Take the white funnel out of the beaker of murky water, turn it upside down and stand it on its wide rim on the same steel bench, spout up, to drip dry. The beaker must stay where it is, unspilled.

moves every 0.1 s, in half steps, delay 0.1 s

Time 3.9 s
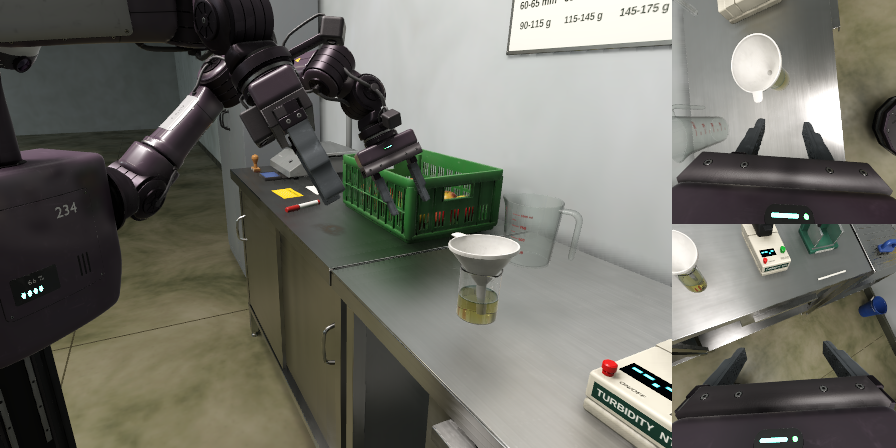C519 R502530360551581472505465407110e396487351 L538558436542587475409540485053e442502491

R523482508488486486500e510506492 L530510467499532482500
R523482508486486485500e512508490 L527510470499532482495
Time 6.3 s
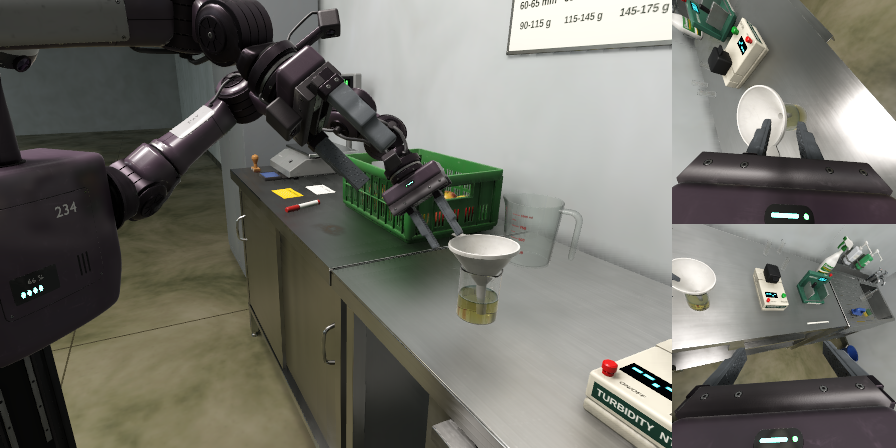C519 R512524364570565471514447416110e397488348 L551570420547575453423561520036e451511490

L508516487
L503508492
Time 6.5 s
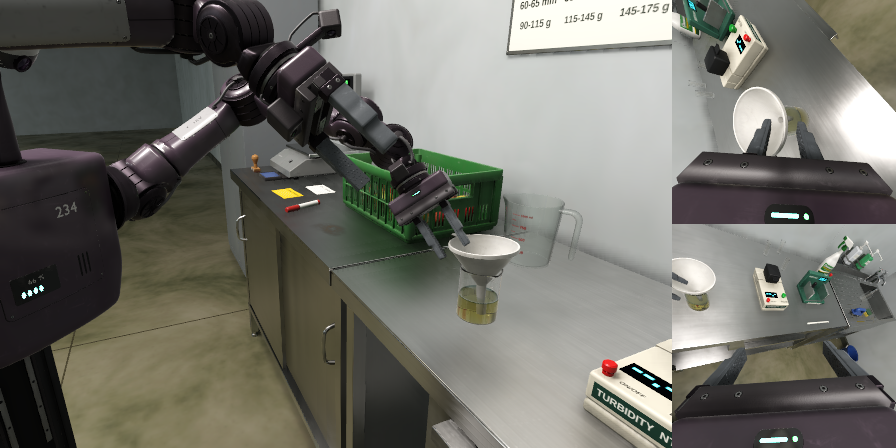C519 R512524364570565471514447416110e397488348 L553573418548575454423561520036e452512489

L501502496
hold
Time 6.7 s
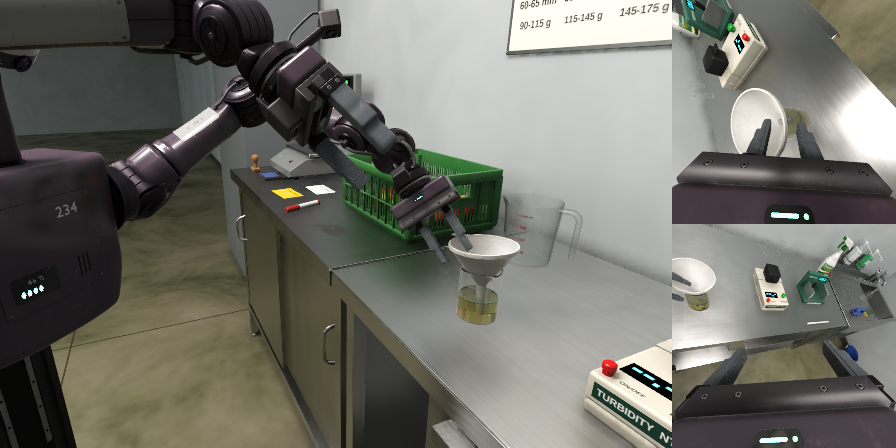C519 R512524364570565471514447416110e397488348 L553574417548574453424561520035e453512489

hold
L496498499500500500474
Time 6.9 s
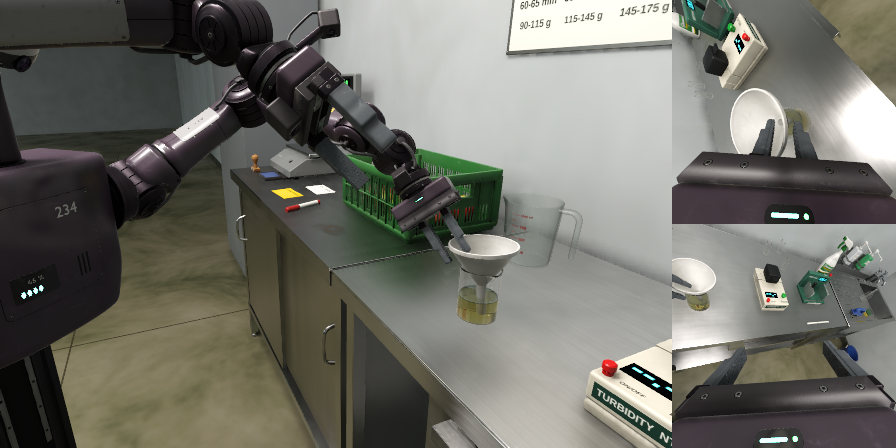C519 R512524364570565471514447416110e397488348 L554574417548574453424562520026e453512488

hold
hold
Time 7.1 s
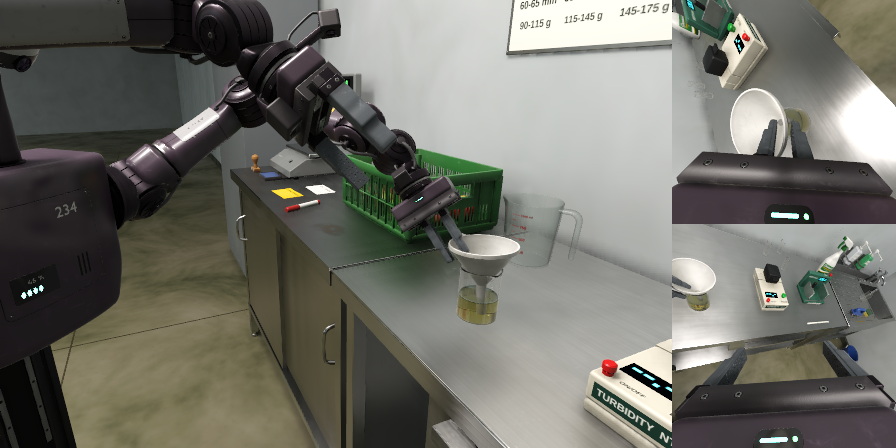C519 R512524364570565471514447416110e397488348 L554574417548574453424561520007e453512489

hold
hold
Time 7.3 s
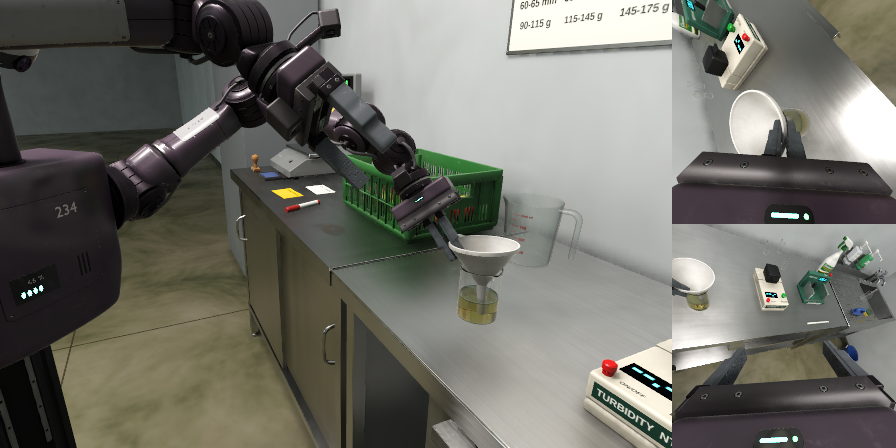C519 R512524364570565471514447416110e397488348 L554574417548574453424561520006e453512489

hold
R504494501496496497495 L498478500
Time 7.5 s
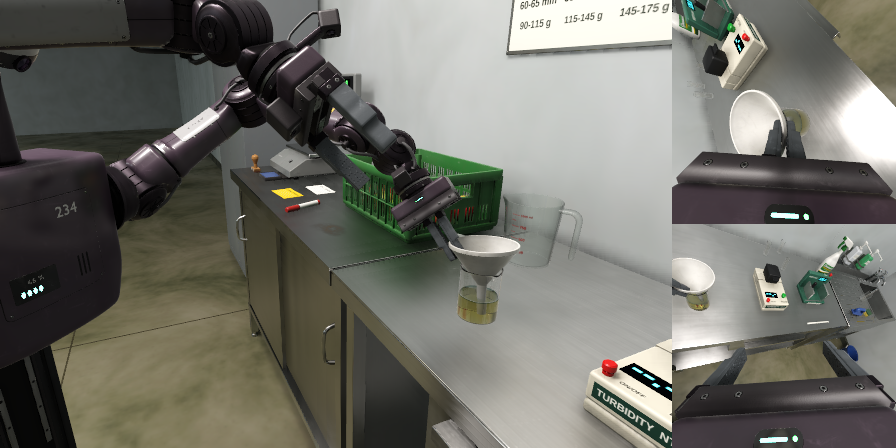C519 R512524364570565471514447416110e397488348 L554574417548574453424561520006e453512489

R513488504493492493490 L498456500
R521484508490488488500 L496434497
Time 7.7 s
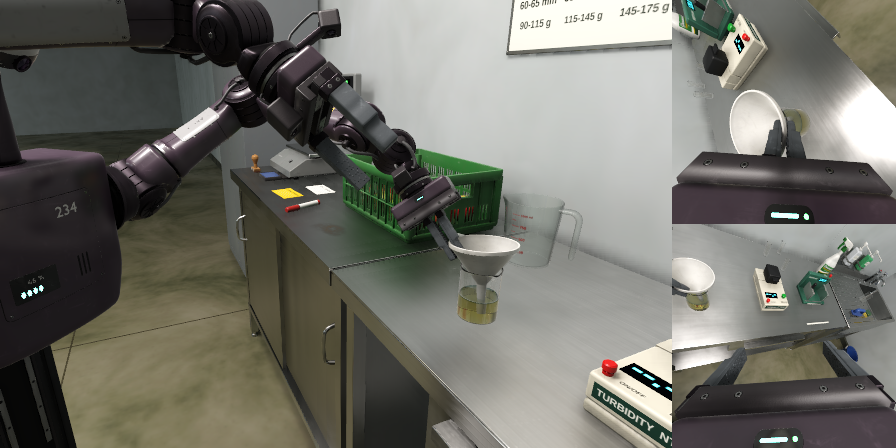C519 R513523364572563472515446417110e397488348 L554571417548574453424562519006e453511488

R525482510486484485485 L496420499498500500500
R527480511485482483500 L497410508488502500500
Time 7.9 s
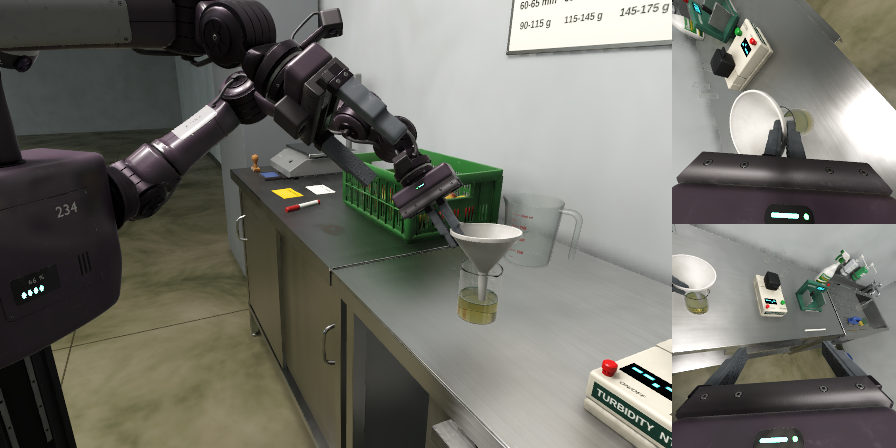C519 R516522366576559473517441421095e397488348 L554564417548574453424562519006e451508487

R527480511485482483495 L497410520478504500500
R528480513485482483500 L497414528470504499500
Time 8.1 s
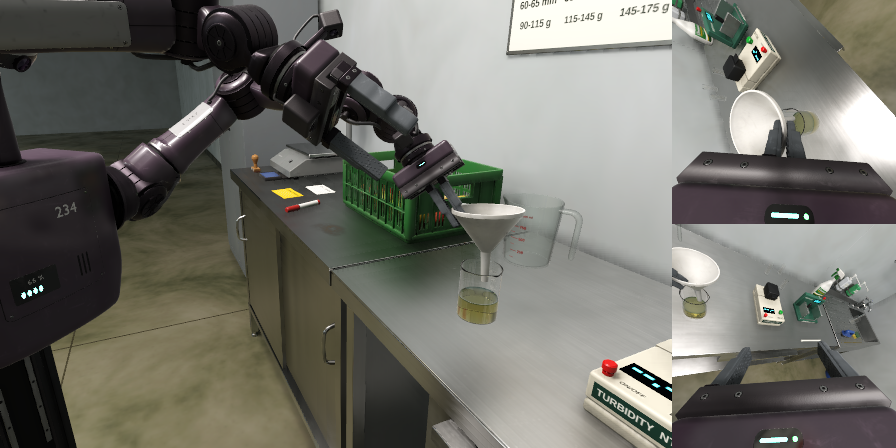C519 R519520367582552475518436426090e397488347 L554554418547572449424562516006e449508490

R528480513485482483495 L496420526466506498500
R527482511485482483500 L494422513464506498500
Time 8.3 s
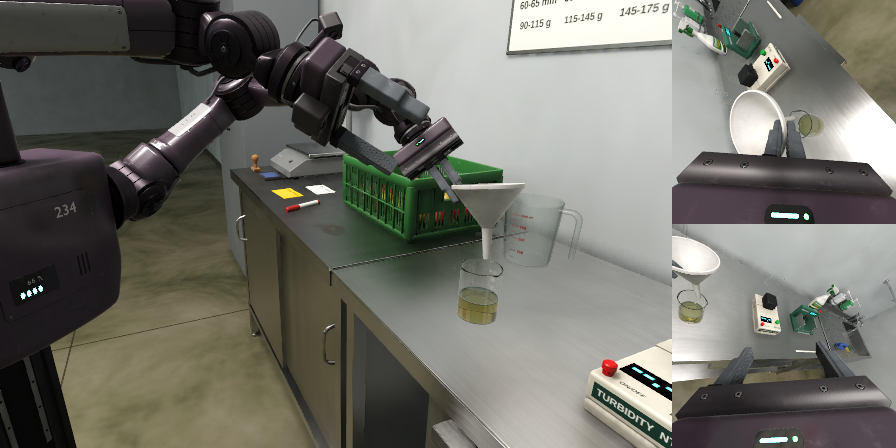C519 R523517368586546478519430431085e397488346 L554545422547565440424564510006e447511495

R525484508487482483495 L492426501464506498500
R525484508487482483500e518514481 L488430486466506496500
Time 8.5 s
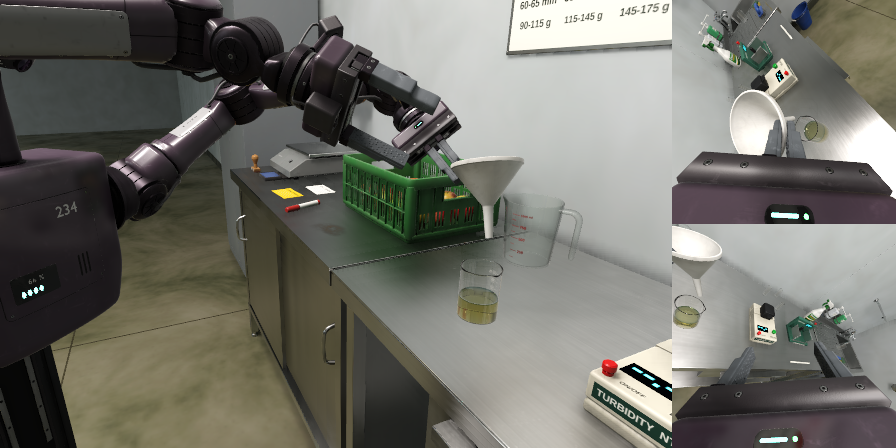C519 R526516370590539481519425437080e398489345 L553537423545555430425566503006e447514499

R525482508485482483495e522518477 L484434477466506498500
R525484510485482483500e519516483 L483436469464506498500
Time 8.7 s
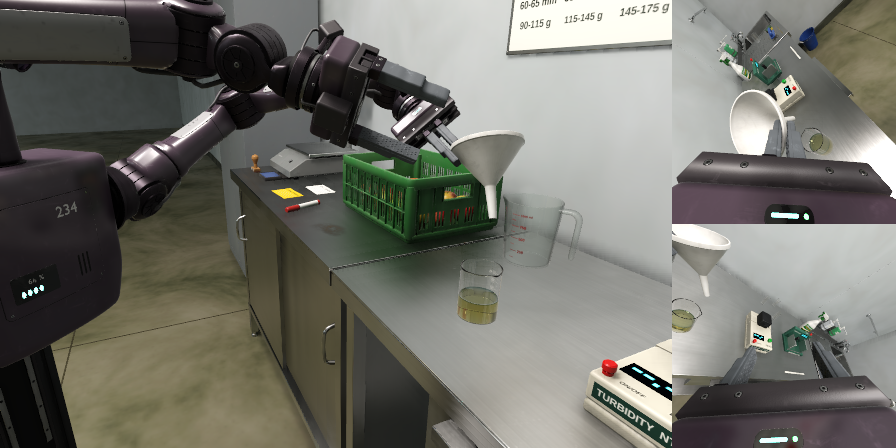C519 R529514371593532485519421442075e399490342 L552529421544545423425566496006e447517501

R524484512487482483495e516512489 L482436462464506498500
R524486512486482485500e519514485 L481436458466506498500
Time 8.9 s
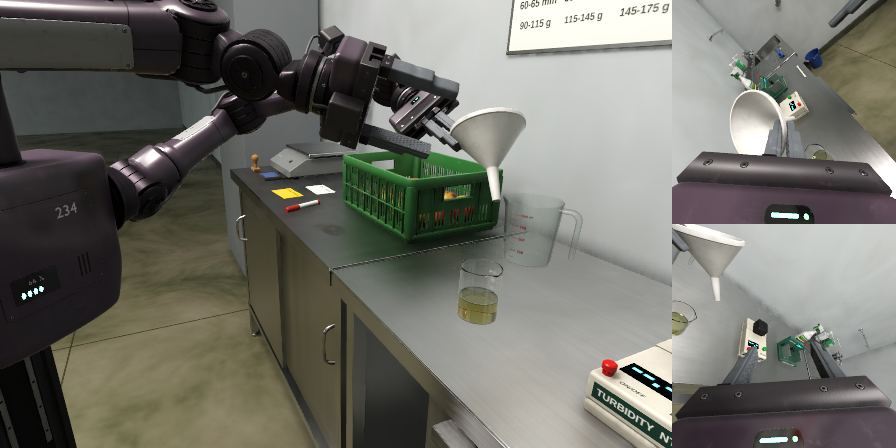C519 R533513372596526490517416448070e400491340 L550523418542534416425565489006e447520503

R523486510485482483495e524518480 L480438454466506498500
R523486508485484483500e521518481 L482444452464506498500
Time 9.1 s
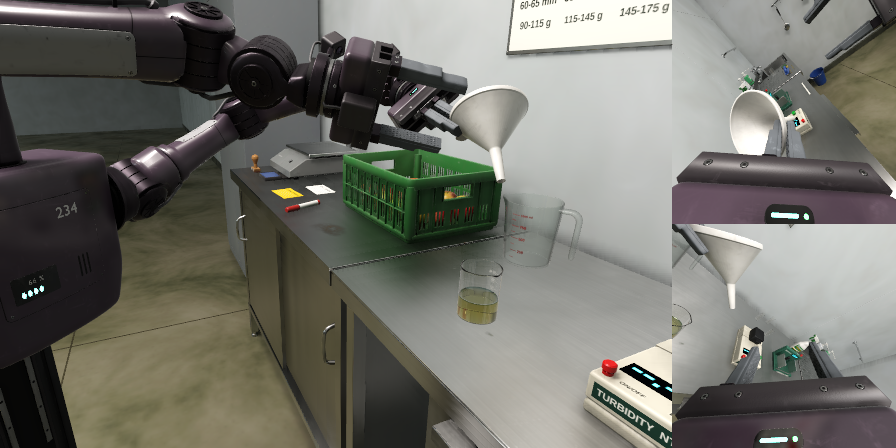C519 R536511374598520495516413454065e402493338 L549516413541523411425564482006e448523504

R523488508485484483495e518516489 L484452453464506498500
R523488510485482483500 L485460459464504496500
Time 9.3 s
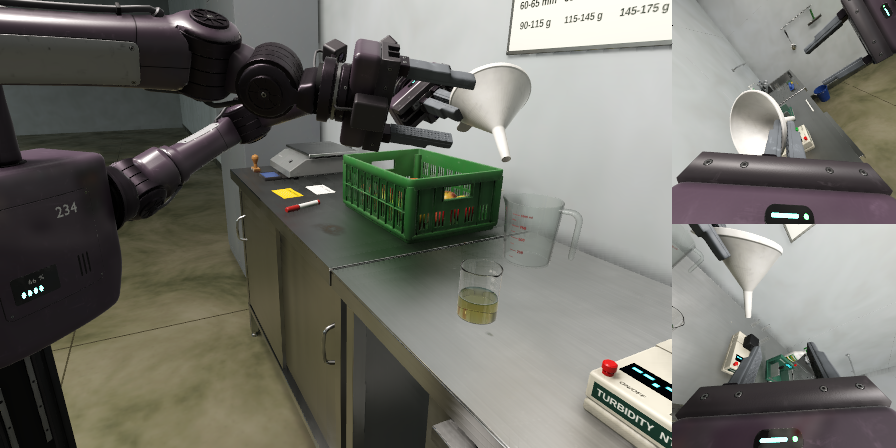C519 R538510375599515499513410459065e403493337 L547511409539513409425562477006e449524504

R520490512487482483495e521522485 L486468463464504496500
R519490509487482483500e526528478 L487480469466506498500
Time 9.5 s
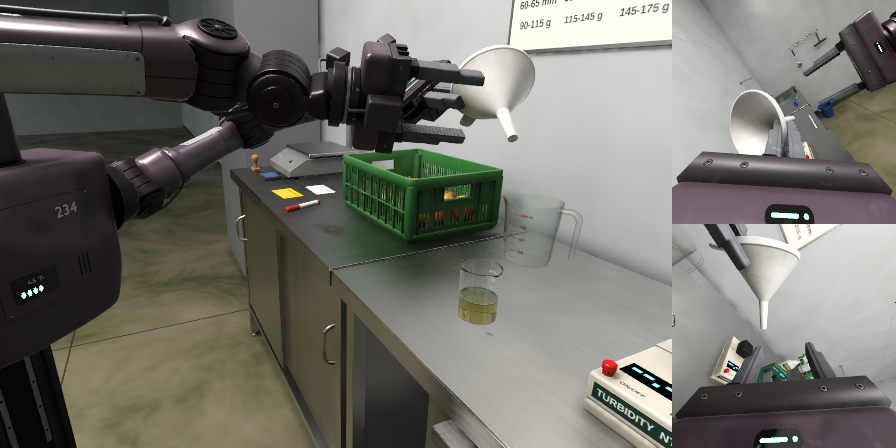C519 R542509376599508507509406466055e405496335 L546506403537497407425558468006e452529504

R519492507486482485495e526532476 L492492478466506498500e520524489
R515492505488486488500e523528482 L496502487472506497500e516518489
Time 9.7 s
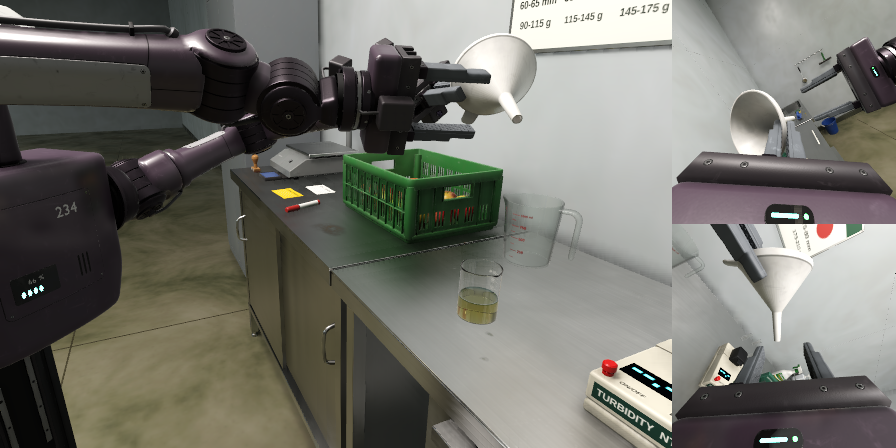C519 R544508377599502513506404472050e408499332 L545504400535485408424554463006e453532503

R508496503492490490500e520522489 L495508495480504499500e514514488
R500496502495494493500 L496504499490502498500
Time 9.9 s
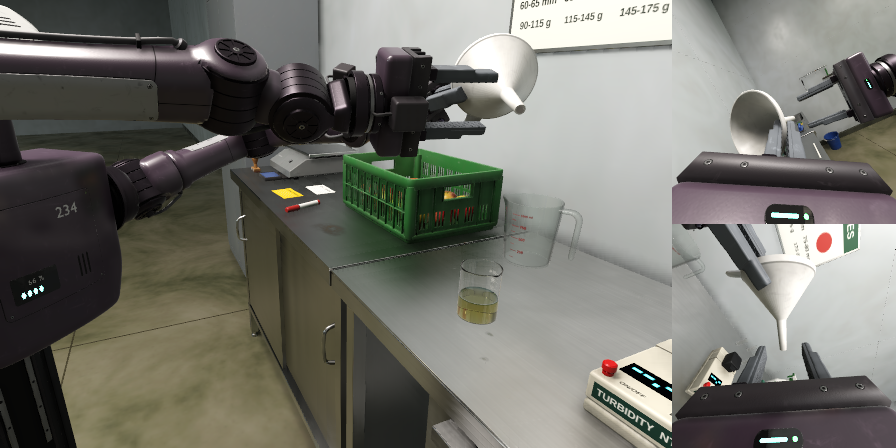C519 R546508378599500517504403476050e409500331 L545505399534478408424551460006e454533502

R496496501
L494496499
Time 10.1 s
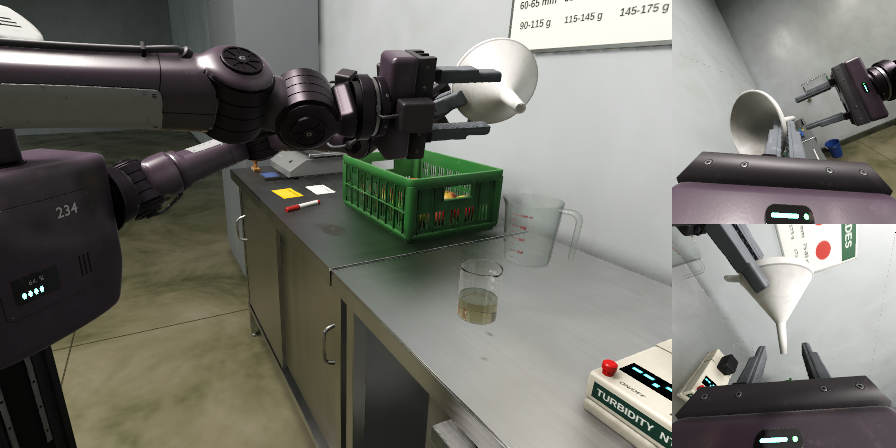C519 R547508378598498519502403478050e409501330 L545506399533473409424549458006e455534502

L494498499500500500500
hold
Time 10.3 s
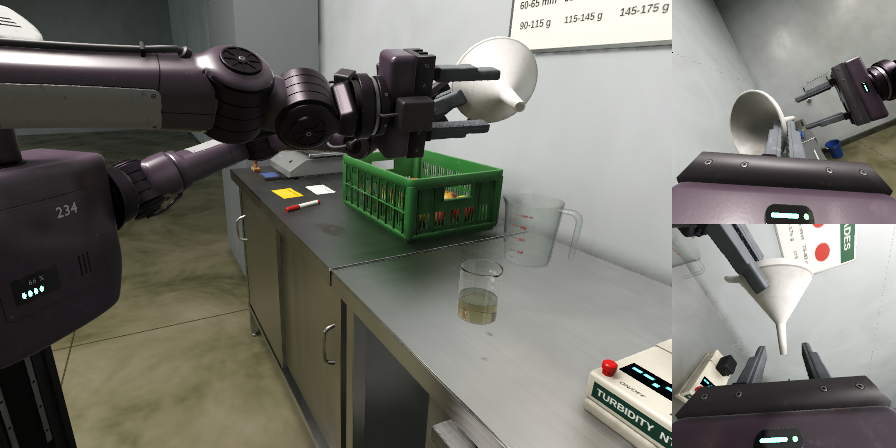C519 R546507378598497519502402478050e409501330 L545506400532473409424550458006e455534502

L498498498
hold
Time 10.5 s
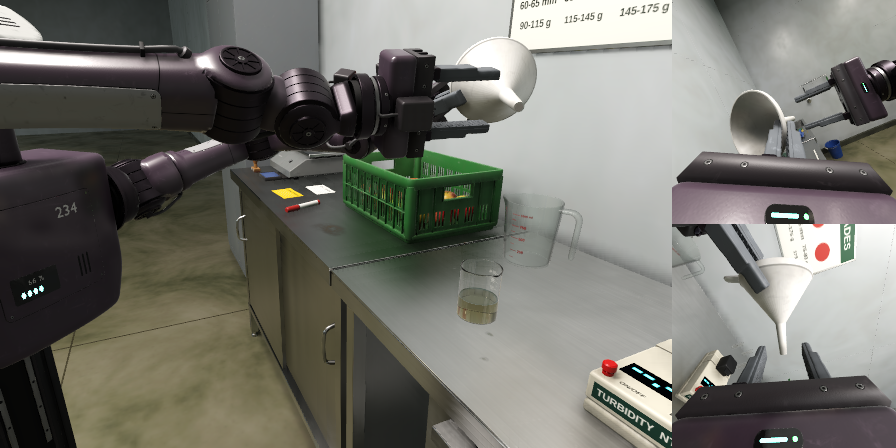C519 R546507378598497519502402478050e409501330 L545506400533473409424549458006e455534502

R504500501500502500496
R518502503500504502500
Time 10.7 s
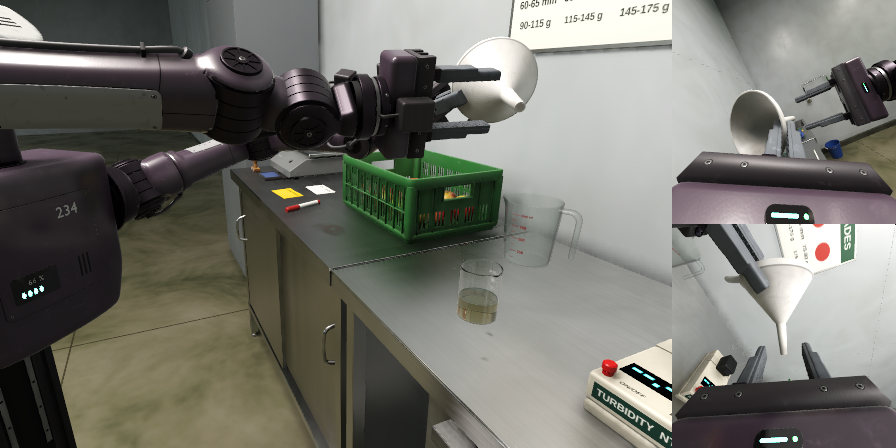C519 R547507378598497519502402478050e410501331 L545506399532473409424549458006e455534502

R531504507500504502491
R541502509
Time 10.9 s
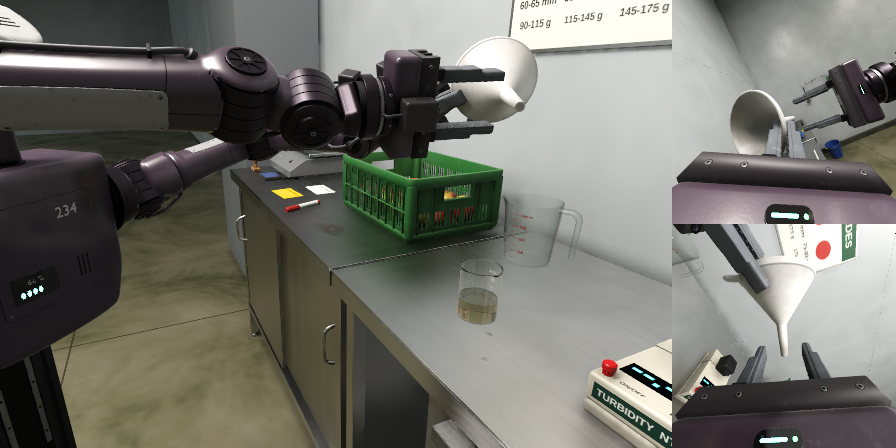C519 R550508379598498518502402478050e413503334 L545506399533473409424549458006e455534502

R541500507500502500492
R534496504
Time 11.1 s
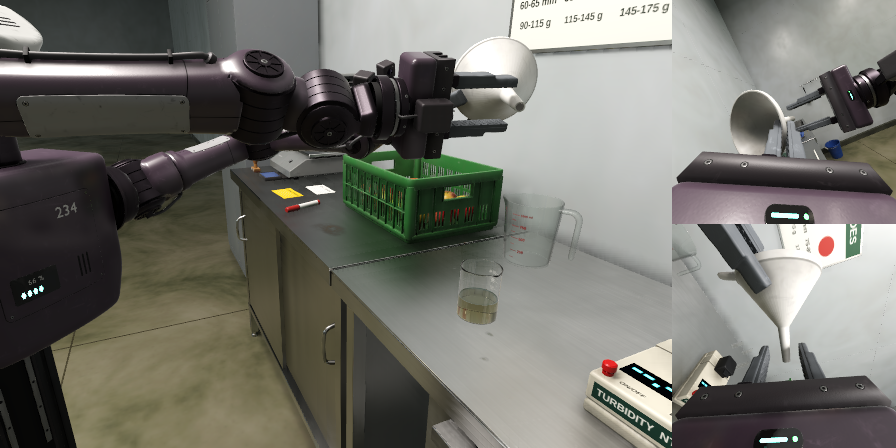C519 R555508380599499517502402478036e417507338 L545506400533473409424549458006e455534502

R522496504500500500496e529536521
R512498502
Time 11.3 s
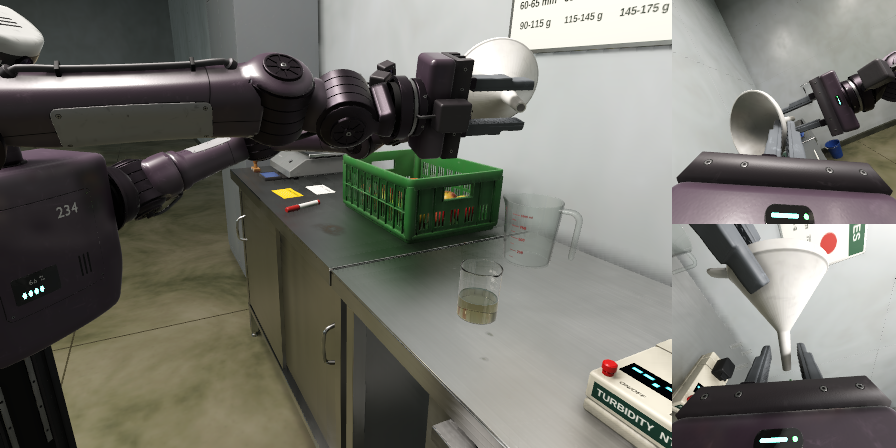C519 R558508381599499516502402478036e418508339 L545506400533473409424549458006e455534502

R507498497
hold
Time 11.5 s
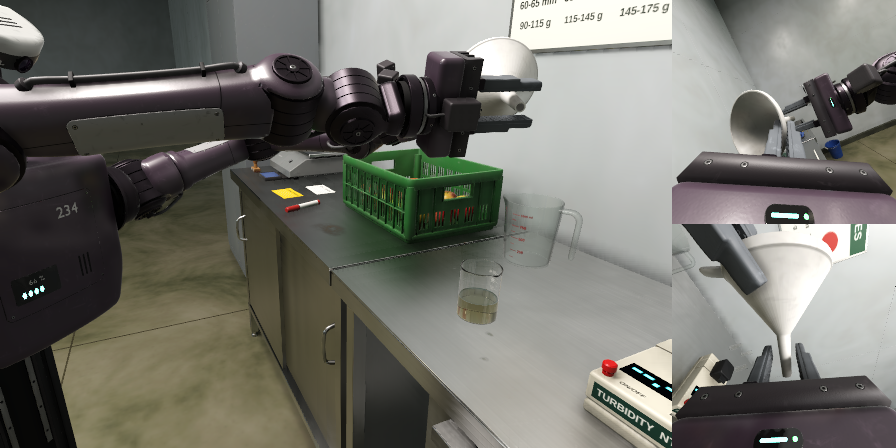C519 R560508381599499517503402478032e420511340 L545506399533473409424549458006e455534502

hold
R494498499
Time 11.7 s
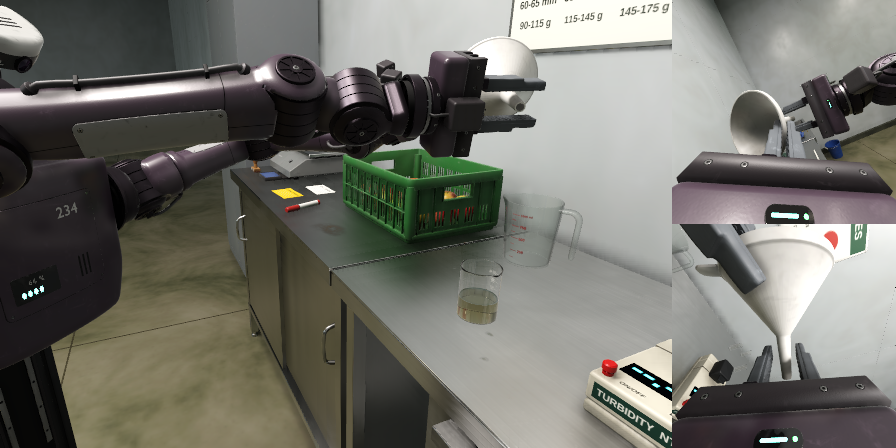C519 R561508381599499517503402478032e421511341 L545506399532473409424549458006e455534502

R494498497500500500480
hold
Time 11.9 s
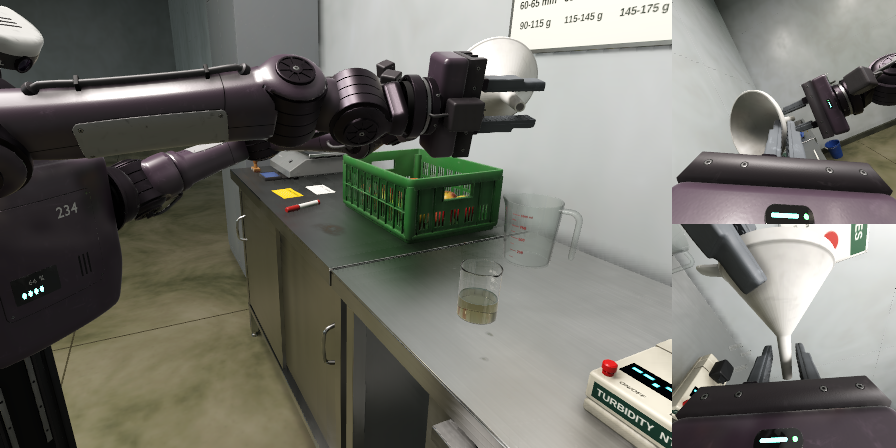C519 R561508381599499517503402478032e421511341 L545506399532473409424549458006e455534502

hold
hold
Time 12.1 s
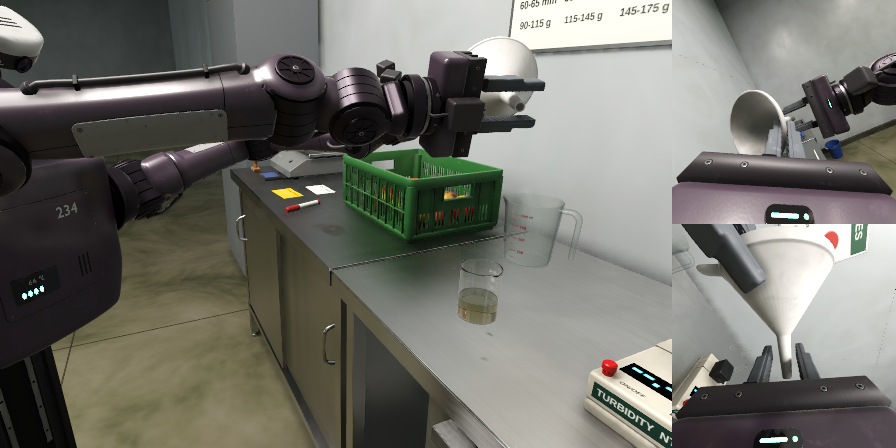C519 R561508381599499517503402478032e421511341 L545506399533473409424549458006e455534502

hold
hold
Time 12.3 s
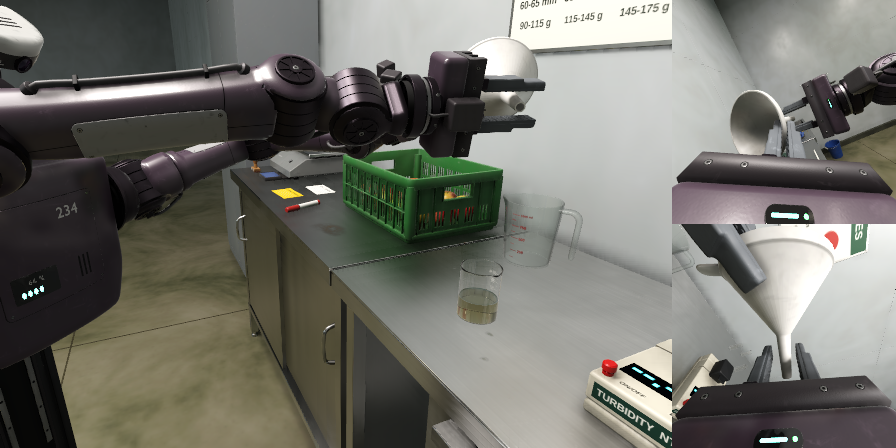C519 R561508381599499517503402478032e421511341 L545506399533473409424549458006e455534502

hold
hold
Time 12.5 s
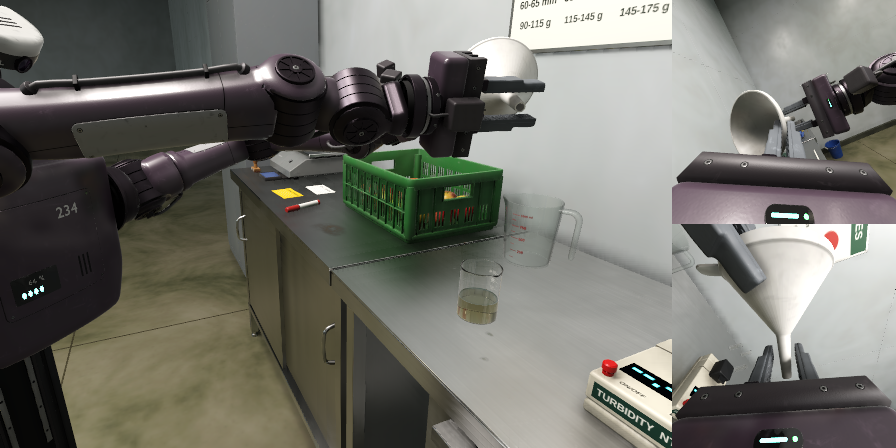C519 R561508381599499517503402478017e421511341 L545506399533473409424549458006e455534502

hold
hold
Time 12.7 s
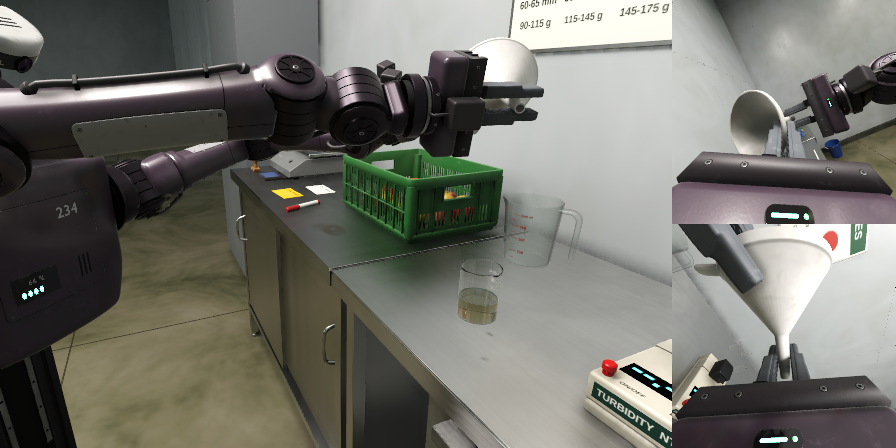C519 R561508381599499517503402478016e421511341 L545506399533474409424549458006e455534502

R496500499500500500495
hold
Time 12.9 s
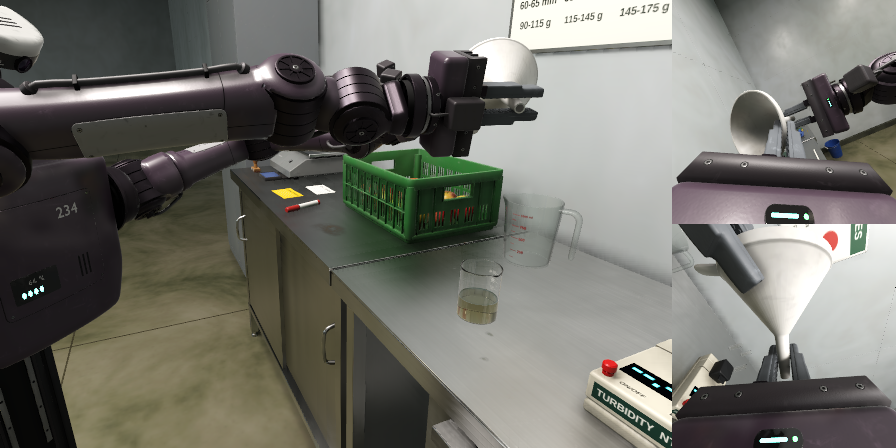C519 R561508381599499517503402478016e421511341 L545506400533474409424549458006e455534502

hold
R494498499 L494496499498500500524
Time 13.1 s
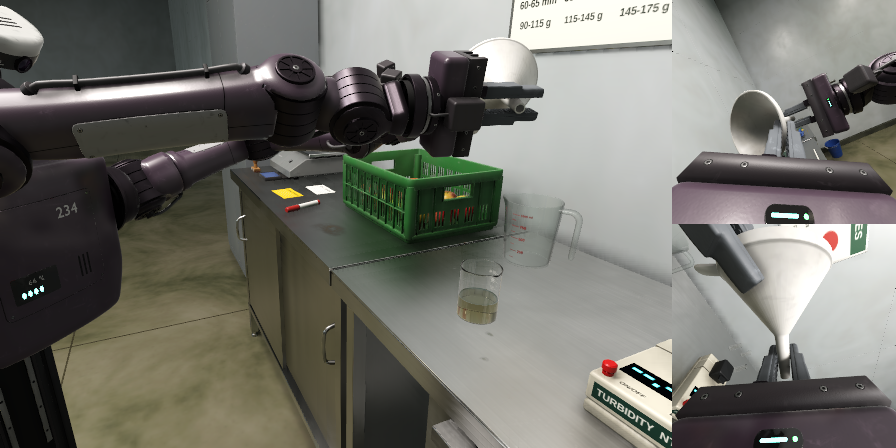C519 R561508381599499517503402478016e421511341 L545506400533474409424549458006e455534502

hold
hold
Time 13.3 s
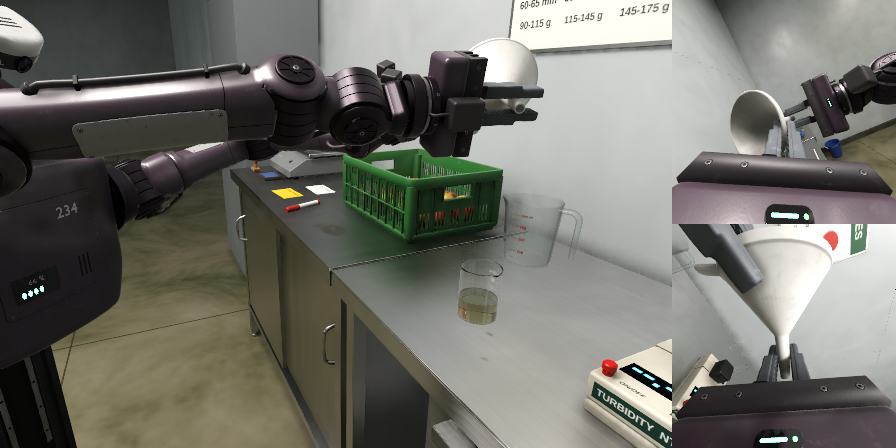C519 R561508381599499517503402478016e421511341 L545506400533474409424549458006e455534502

L496496497
hold
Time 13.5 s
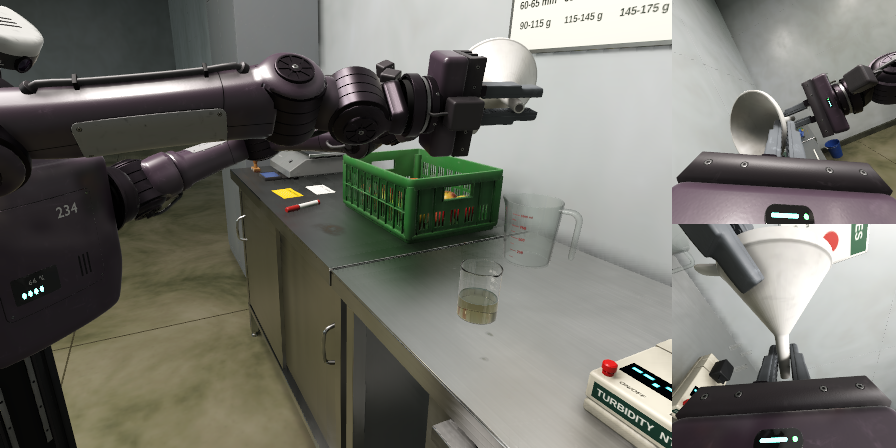C519 R561508381599499517503402478016e421511341 L545506400533473409424549458010e455534502

hold
hold
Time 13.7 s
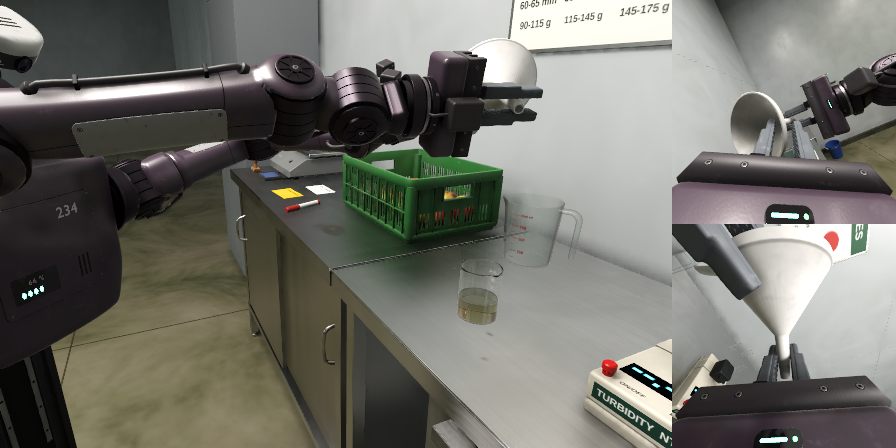C519 R561508381599499517503402478016e421511341 L545506399533473409424549458030e455534502

hold
L493500503
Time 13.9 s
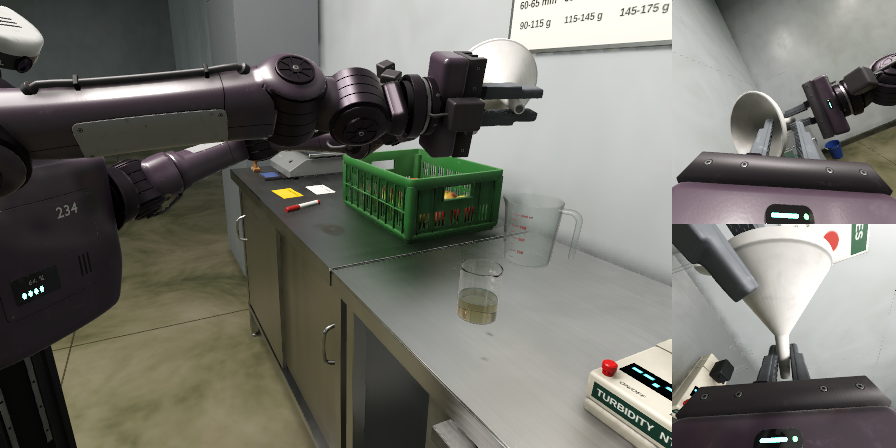C519 R561508381599499517503402478016e421511341 L545506399533473409424549458030e455534502

L486506524e492500511
L477512549e475498526
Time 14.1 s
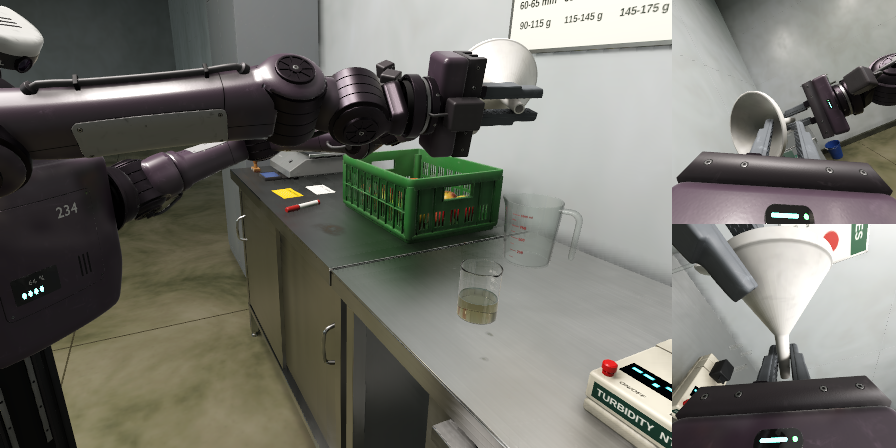C519 R561508381599499517503402478016e421511341 L544506400533473409424549458030e453534504

R496498499492500499500 L470516570e465508539
R496498499484498497500e508510503 L469520576
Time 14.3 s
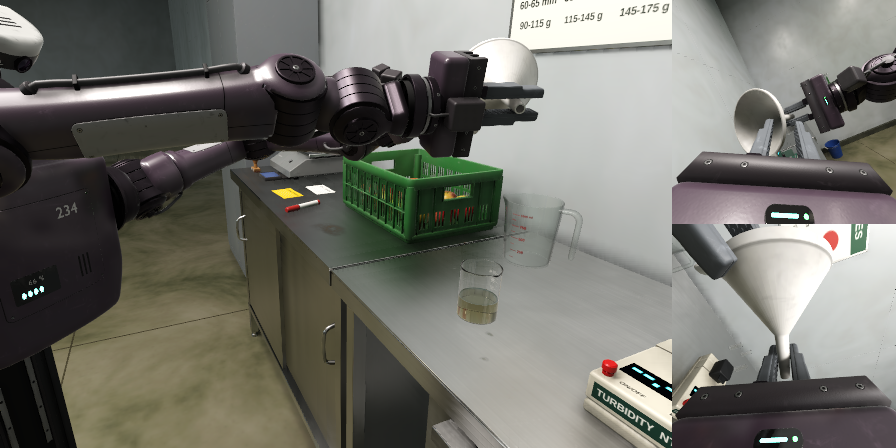C519 R561508381599499517503402479016e421511341 L542508407533473410424549458030e449535509

R496498497478496496500 L473518564
R499500494474494498500 L478514543
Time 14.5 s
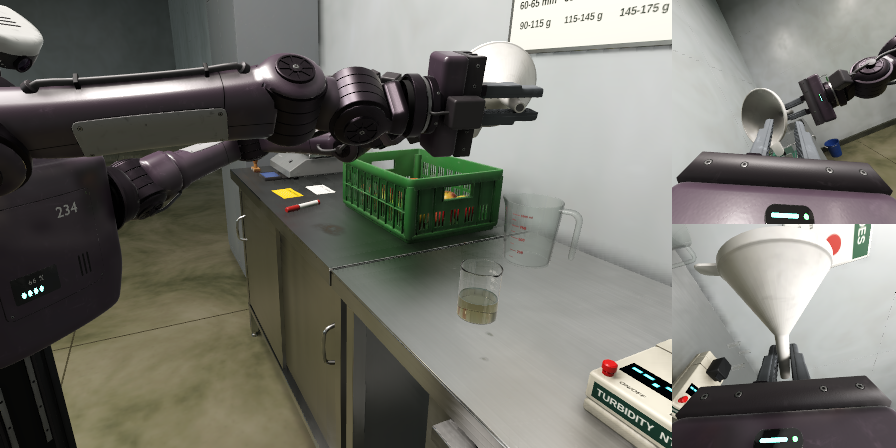C519 R561508381598500518502401486016e421511341 L539510416533473410424549457030e444538513

R499498492468494497500e510516500 L486506520
R501500492464494496500e510518500
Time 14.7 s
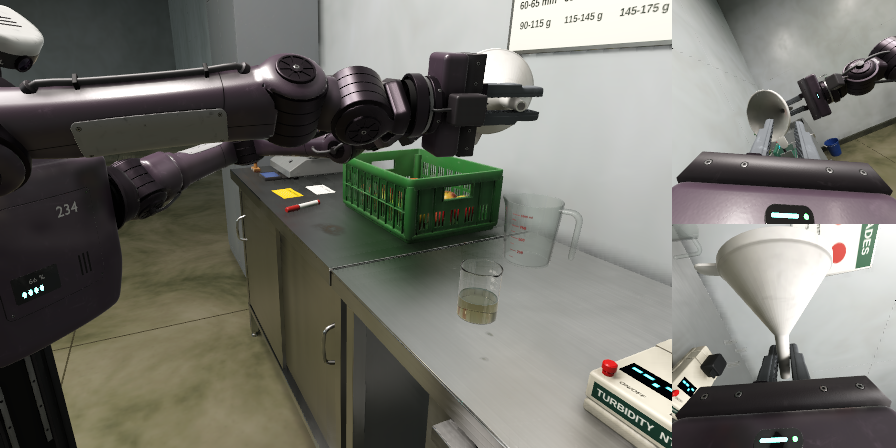C519 R561508381598501520501400497016e421512340 L538512420533473410424549458030e442540515

R504500490463494494500e511518504
R503500496463492494500e510518510
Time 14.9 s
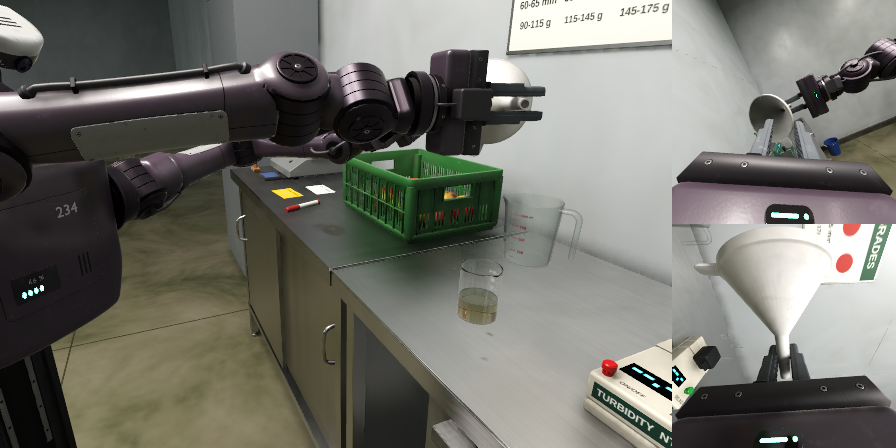C519 R562508380598502521500400508016e421512340 L537512420533473409424549458030e442540515

R502506500462492496500
R502512502462494496500e512520510 L496496499
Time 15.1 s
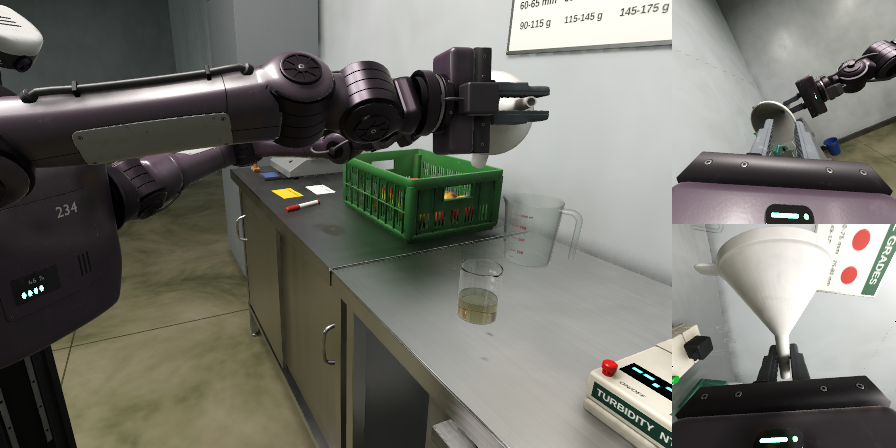C519 R563509380597503525497403526016e422514341 L537512420533473409424549458030e442540515

R502520502464494496500e515524505
R502534502464494496500e513524506
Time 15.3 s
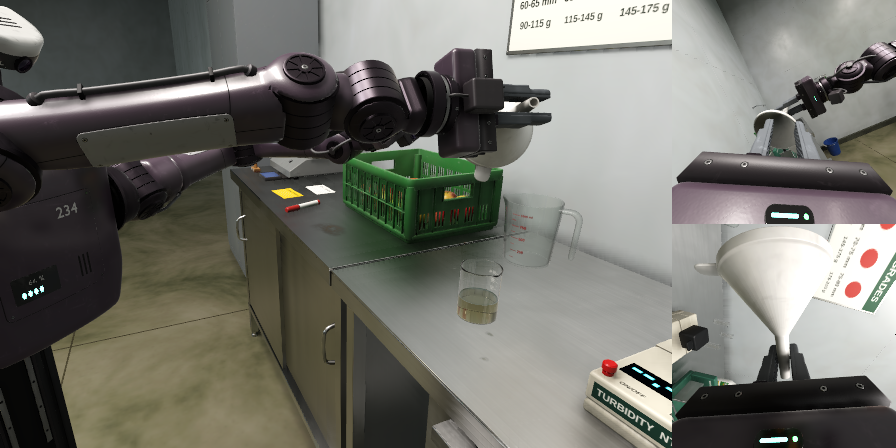C519 R564511380596506526495408540016e423515341 L537512420533473409424549458030e442540515

R501544504462494496500e513524506
R500552510462492496500e516528503 L496498499
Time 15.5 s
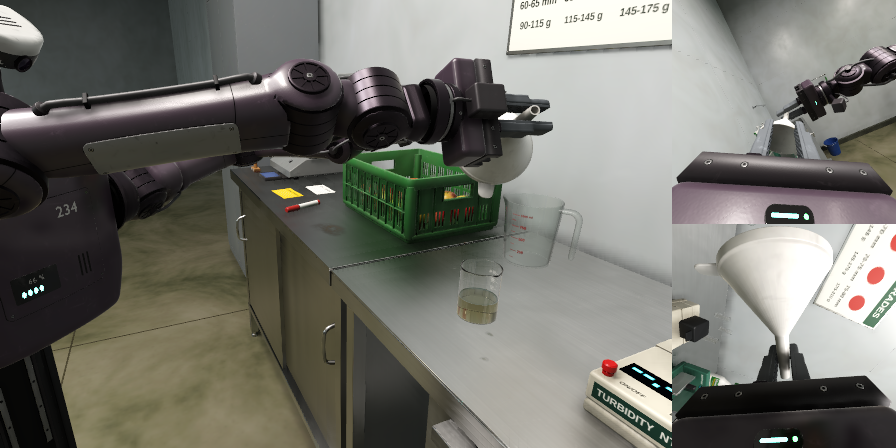C519 R564515381596508528492415552016e424517341 L537512420533473409424549458030e443540515

R500560510464492496500e516530503
R500566510465494494500e515530505
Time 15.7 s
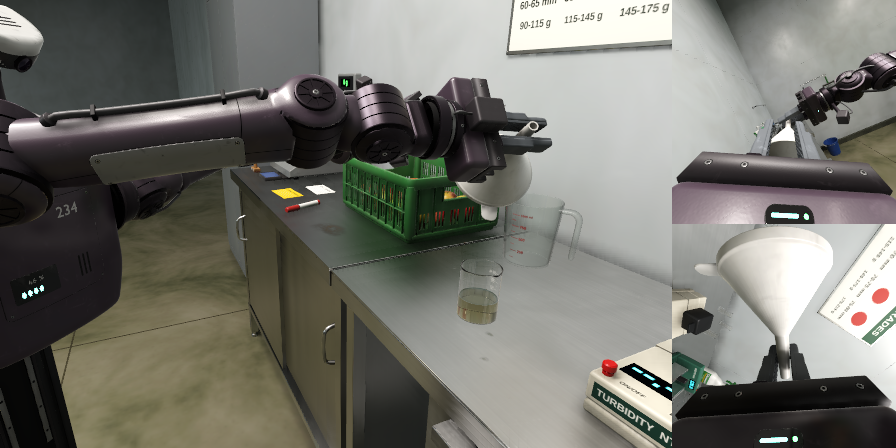C519 R565521382595511529489423563016e425519340 L538512420533473409424549458030e442540515

R500568510463494494500e515534507
R500568510462494496500e517536507
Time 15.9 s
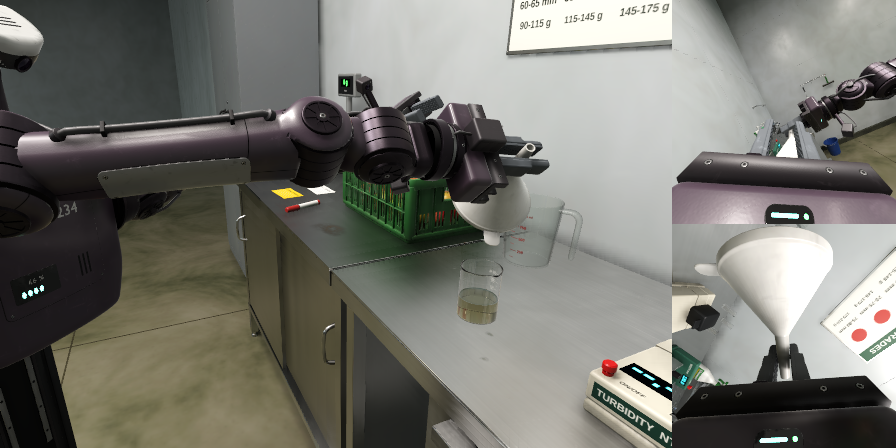C519 R566529383595513530486433573016e426522340 L538512420533473409424549458030e442540515

R500570510462494496500e516536511
R500568510462494496500e516536513
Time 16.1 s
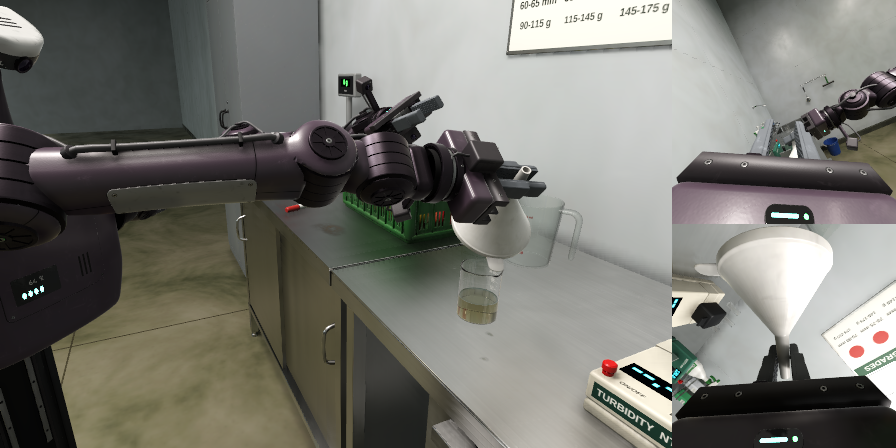C519 R566537384594516530483445582016e428525340 L538512420533473409424549458030e442540515

R501568508462492496500e516540513
R499566504464494496500e514540511
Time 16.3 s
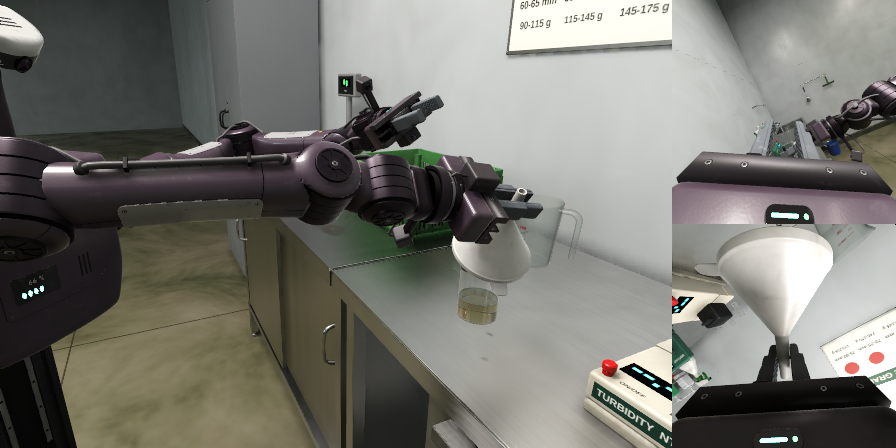C519 R567545386594519530480458588016e429528341 L537512420533473409424549458030e442540515

R498568502464494496500e514540511
R498568502462494496500e512538514
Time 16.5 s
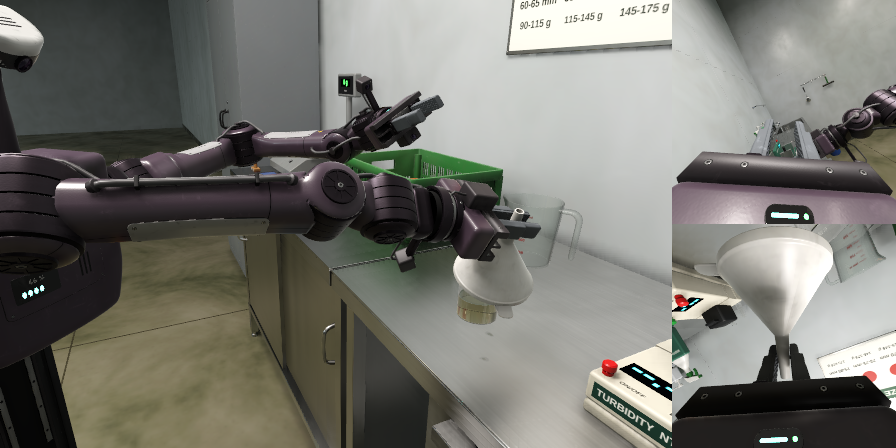C519 R567552386593521529478471593016e430532341 L538512420533473409424549458030e442540515

R496566499462492496500e512538512
R496566499464494496500e508542510
